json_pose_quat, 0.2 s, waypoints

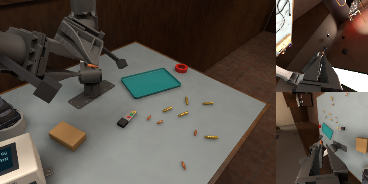R 296 85 321, 1 86 -50, 9 -50 -86, 26. L 283 136 299, 69 -73 6, 35 40 85, 6. Camera 584 -111 527, -46 64 -62, 79 62 5
{"right": {"position": [0.296, 0.085, 0.321], "rotation": [0.498, -0.866, -0.036, -0.026], "gripper": 0.026}, "left": {"position": [0.283, 0.136, 0.299], "rotation": [0.723, 0.545, 0.419, 0.074], "gripper": 0.006}}

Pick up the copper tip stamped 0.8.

{"right": {"position": [0.292, 0.089, 0.318]}, "left": {"rotation": [0.726, 0.540, 0.419, 0.074], "gripper": 0.002}}
